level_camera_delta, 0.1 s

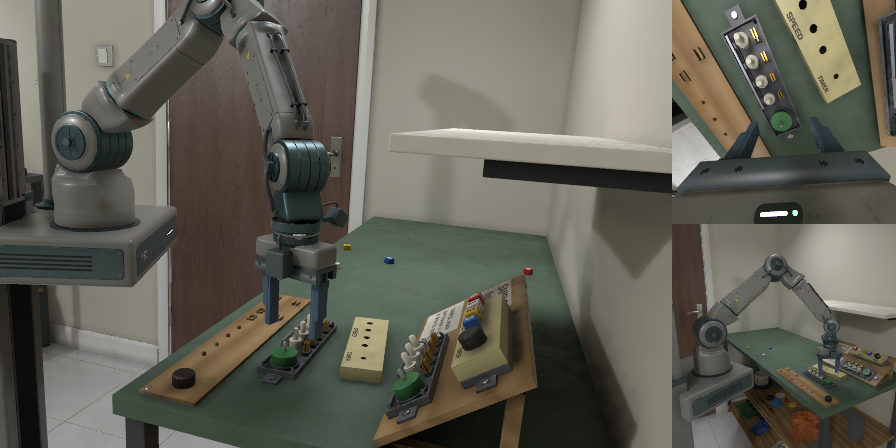R -45 296 715, 1 100 0, 81 -1 -58, 72. Base. Camera 1164, 1 20 98, 100 -6 0

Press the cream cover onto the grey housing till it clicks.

R544491522500479500500 B500500500
